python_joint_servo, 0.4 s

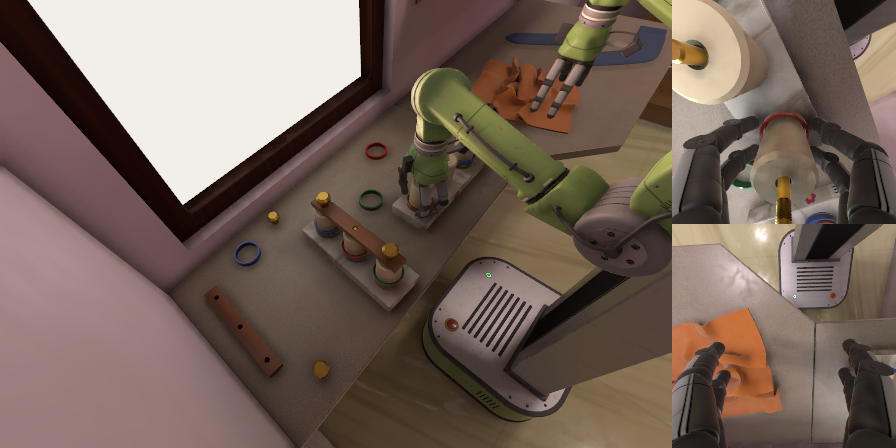R joints 2 -61 50 124 120 148 28, 232 -202 138, 0 0 -100, 0 100 0, 126, tips 18 -74 147, 18 74 147, -18 74 147, -18 -74 147. L joints -5 -30 27 109 130 135 105, 328 177 45, 1 0 -100, -87 49 0, 56, tips 19 36 146, 18 -36 146, -18 -35 146, -18 36 146. Torso joints 773. Base. Camera 111 602 603, 45 -37 -81, -72 -69 -9
right.servo_j([0.031, -1.062, 0.870, 2.157, 2.094, 2.580, 0.492])
right.gripper.move(0.126)
right.move_thumb(0.018, -0.074, 0.147)
right.move_index(0.018, 0.074, 0.147)
right.move_middle(-0.018, 0.074, 0.147)
right.move_ring(-0.018, -0.074, 0.147)
left.servo_j([-0.081, -0.517, 0.467, 1.910, 2.263, 2.355, 1.834])
left.gripper.move(0.056)
left.move_thumb(0.019, 0.036, 0.146)
left.move_index(0.018, -0.036, 0.146)
left.move_middle(-0.018, -0.035, 0.146)
left.move_ring(-0.018, 0.036, 0.146)
torso.move(0.773)
base.move(0.000, 0.000, 0.000)

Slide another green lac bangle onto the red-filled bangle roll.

left.servo_j([-0.082, -0.617, 0.717, 1.903, 2.028, 2.659, 1.599])
left.gripper.move(0.057)
left.move_middle(-0.018, -0.036, 0.146)
